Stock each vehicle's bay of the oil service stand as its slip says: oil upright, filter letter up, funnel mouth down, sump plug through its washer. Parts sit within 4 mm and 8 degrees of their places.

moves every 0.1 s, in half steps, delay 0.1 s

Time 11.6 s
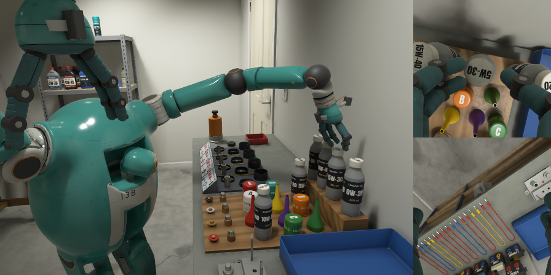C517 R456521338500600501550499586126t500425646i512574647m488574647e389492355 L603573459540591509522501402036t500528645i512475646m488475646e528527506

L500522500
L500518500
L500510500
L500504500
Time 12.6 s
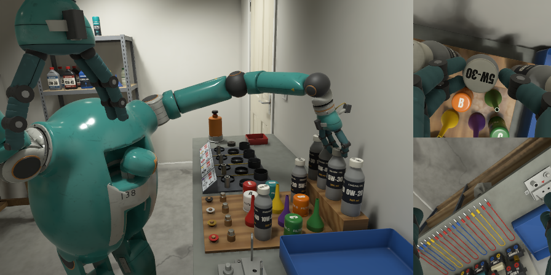C517 R456521338500600501550499586126t500425646i512574647m488574647e389492355 L603579459540591509522501402032t500525646i512476647m488476647e528529507

Lt500498499i500501499m500502499
Lt500492497i500506498m500507498
Lt500487494i500511496m500512496
L500500500t500483494i500513496m500514496
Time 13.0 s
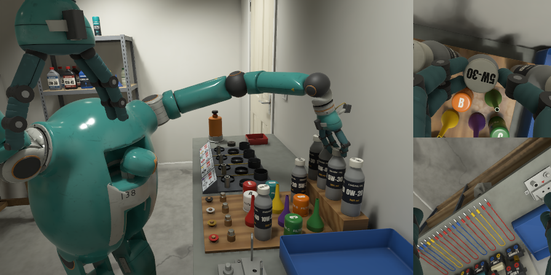C517 R456521338500600501550499586126t500425646i512574647m488574647e389492355 L603579459540591509522501402028t500523646i512478647m488477647e528529507

R500500500 L500484500
L498458499
L494426500
L485402500
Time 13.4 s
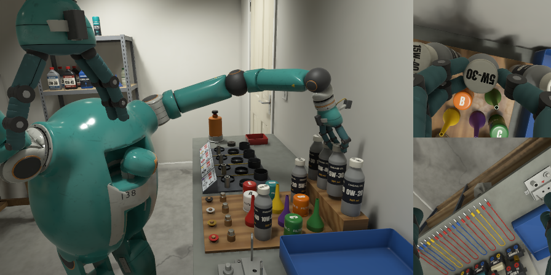C517 R456521338500600501550499586126t500425646i512574647m488574647e389492355 L603573459540591509522501402027t500522645i512478646m488477647e528528506

L473394507e481448503
L460398516500498500500e478446519
L447414533500496500500e477454548
L439436556500496500500e476466574
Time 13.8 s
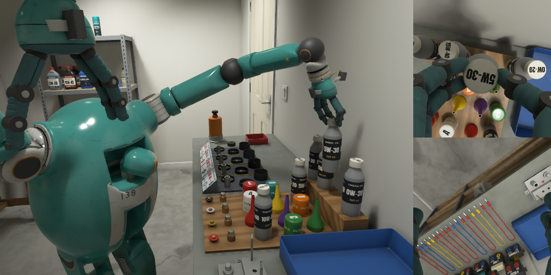C517 R456521338500600501550499587126t500425646i512574647m488574647e389491355 L596552462540591509522500403027t500522645i512478646m488477647e524518507

L438460576500494500500
L442484590500494500500
L451510599501494502500
L460516601499494502500
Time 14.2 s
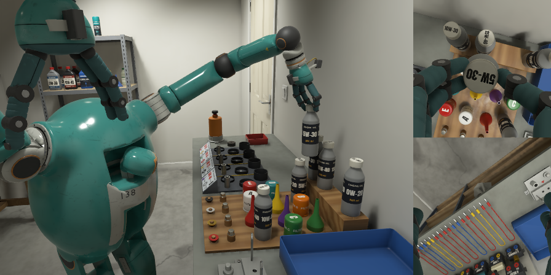C517 R456521338500600501550499587126t500425646i512574647m488574647e389491355 L584546478540591511526500403027t500522645i512478646m488477647e519513526

L466518603500494500500
L468518603500494500500
L469518606499494502500
L473518607499494502500
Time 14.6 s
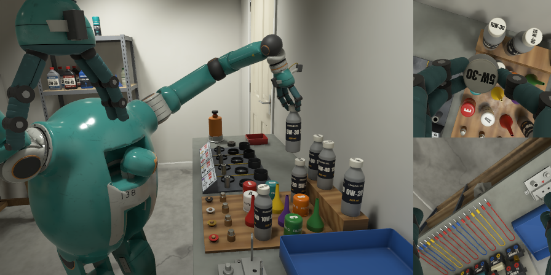C517 R456521338500600501550499586126t500425646i512574647m488574647e389491355 L576550500540591512530500405027t500522645i512478646m488477647e510517547

L476518605502494501500
L478518606502494501500
L480518606500494500500
L480518606500494500500
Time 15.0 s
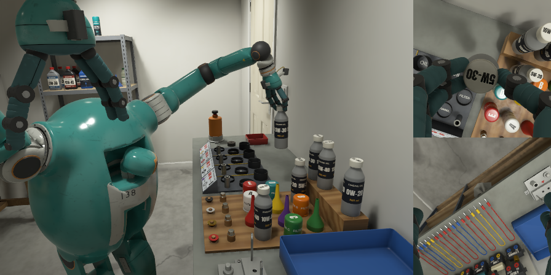C517 R456521338500600501550499586126t500425646i512574647m488574647e389491355 L571555523539591514534500406027t500522645i512478646m488477647e499523562

L481518607501494502500
L481518607501494502500e445528541
L482518605500494500500
L482518605500494500500
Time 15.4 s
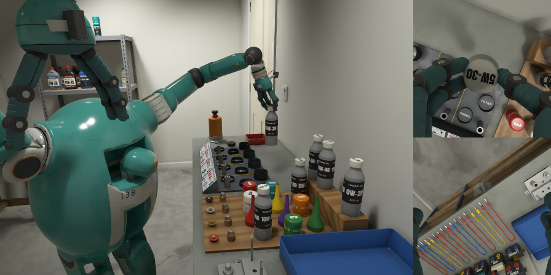C517 R456521338500600501550499586126t500425646i512574647m488574647e389491355 L567559546537591516538500408027t500522645i512478646m488477647e487528573

L483518609502494501500
L483518609502494501500
L483520609500494500500e457522520
L484518605500494500500e462522517
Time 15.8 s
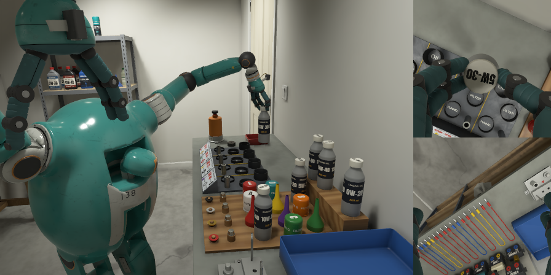C517 R456521338500600501550499586126t500425646i512574647m488574647e389492355 L564564570536591518542501409027t500522645i512478646m488477647e476532579

L484518605500494500500e468516512
L481518607502494499500e470512511
L481520607502494501500e473512507
L481516607500494500500e482508505
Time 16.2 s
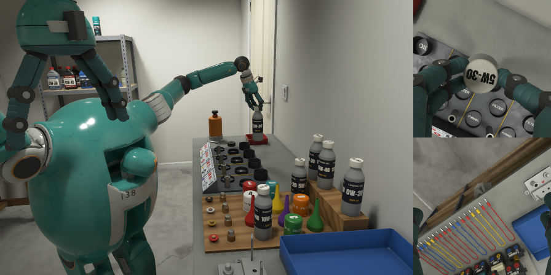C517 R456521338500600501550499586126t500425646i512574647m488574647e390492355 L560568592536591519546500411027t500522645i512478646m488477647e469536582

L481518607500494500500e491506502
L480518606501494498500e496506501
L478520604502494501500e504504499
L478518606502494501500e513502497
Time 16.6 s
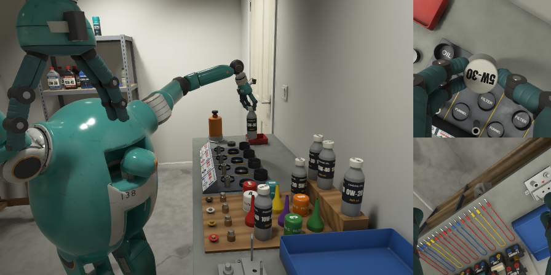C517 R456522338500600501550499586126t500425646i512574647m488574647e390492355 L556573616535591520550500413027t500522645i512478646m488478647e467538582

L479520602502494501500
L477526601
L479530584501496498500
L484532560
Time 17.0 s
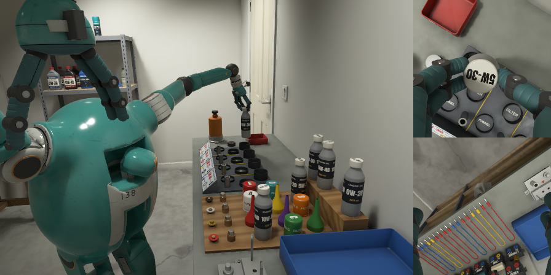C517 R456521338500600501550499586126t500425646i512574647m488574647e389492355 L551579638534592521553500415027t500522645i512478646m488477647e472538581

L491526533
L496512514502500501500
hold
L500496500
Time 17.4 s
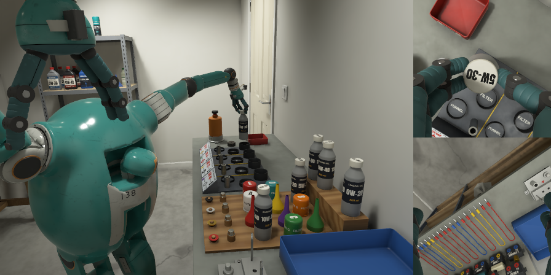C517 R456521338500600501550499586126t500425646i512574647m488574647e389492355 L550584644535591522553500415027t500522645i512478646m488477647e476539580

hold
hold
L510510494499500504500
L519522493500500506500
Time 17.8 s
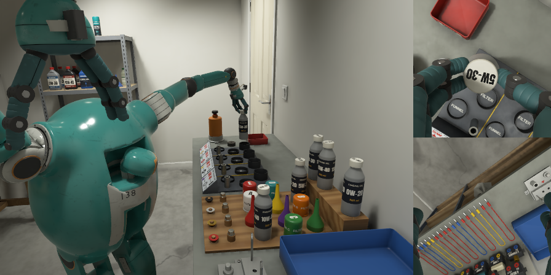C517 R456521338500600501550499586126t500425646i512574647m488574647e389492355 L550584644534591522553500415027t500522645i512478646m488477647e476539580

L516534496
L504542499
L499546502
L498542501e501522502
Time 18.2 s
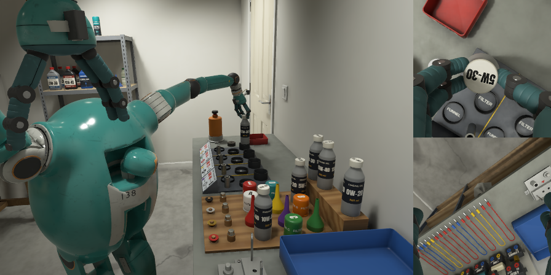C517 R456521338500600501550499586126t500425646i512574647m488574647e389492355 L552593643532592522553502415027t500522645i512478646m488477647e480541579

Re500500500 L500530500e501522502
L500520500e501512502
L500506500e499502504
hold
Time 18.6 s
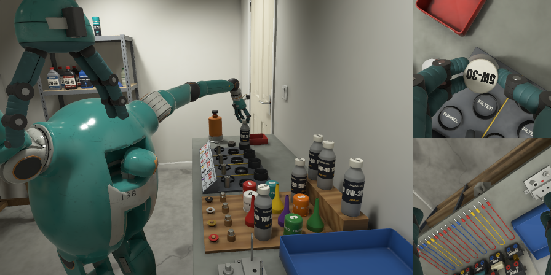C517 R456521338500600501550499587126t500425646i512574647m488574647e389492355 L552599643532592522553502415027t500522645i512478646m488478647e479544579

hold
hold
L500498500t500488496i500510497m500511497
Lt500496499i500503499m500504499
Lt500501500i500499500m500499500
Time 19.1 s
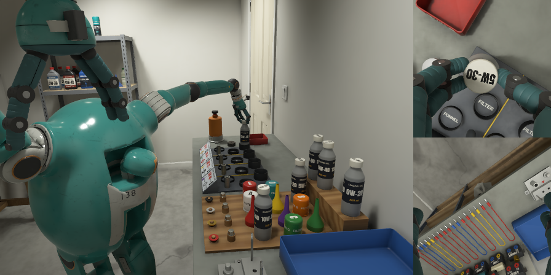C517 R456521338500600501550499586126t500425646i512574647m488574647e389492355 L552599643532592522553502415027t500523645i512478646m488477647e479544579

Lt500502500i500498500m500498500
Lt500503500i500497500m500497500
Lt500504500i500496500m500496500
Lt500504500i500496500m500496500
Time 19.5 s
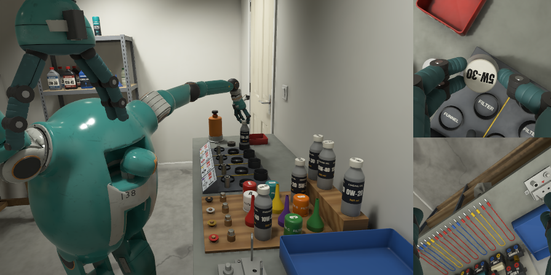C517 R456521338500600501550499586126t500425646i512574647m488574647e389492355 L552598643532592522553502415034t500526646i512475647m488474647e479544579

Li500497500
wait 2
L500498500
L500480500
L501460498
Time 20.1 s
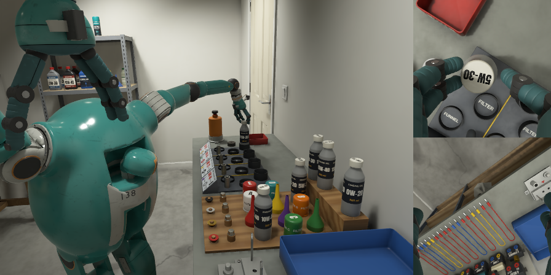C517 R456521338500600501550499586126t500425646i512574647m488574647e389492355 L552598643532592522553502415040t500529646i512472647m488471647e479544579

L500458494
L499468489
L500474484
L499474473498500501500
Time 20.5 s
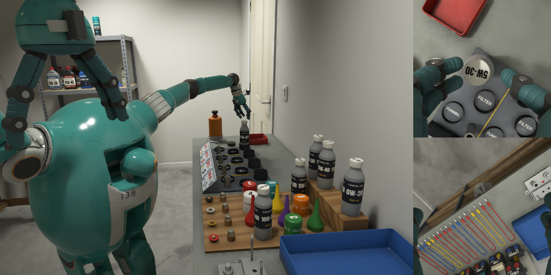C517 R456521338500600501550499586126t500425646i512574647m488574647e389492355 L552590642532592522553502415040t500529646i512472647m488471647e478541579

L497472451498502501500
L497472429497504503500
L493478409497506503500e448504515
L495488395497508505500e454508510
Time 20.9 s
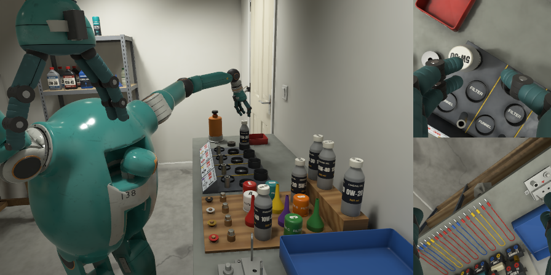C517 R456521338500600501550499586126t500425646i512574647m488574647e389492355 L551584632531593521552502415040t500529646i512472647m488471647e470539582

L494496391497510505500e461506508
L495502389497510505500e474504505
L493506388495508505500e480504505
L493508388494508507500e489502501
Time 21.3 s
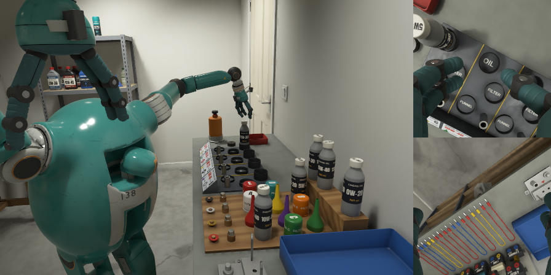C517 R456521338500600501550499586126t500425646i512574647m488574647e389492355 L550582610529594518547502412040t500529646i512472647m488471647e462540584

L494504391494510507500e498498499
L495506389496510507500e506498500
L495504389497508505500e511496499
L495506389497508505500e518494496
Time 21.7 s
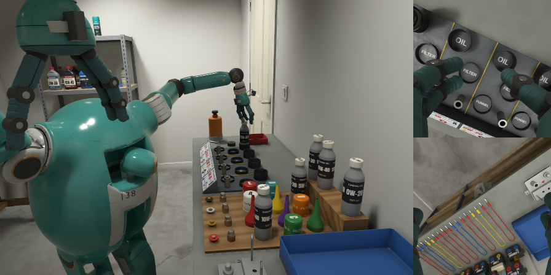C517 R456521338500600501550499586126t500425646i512574647m488574647e389492355 L548584586526596514541502409040t500529646i512472647m488471647e460540584

L494506391496510507500e526492495
L495504389494510507500e531490494
L495504389496508507500e538486492
L492506390496508507500e545486487
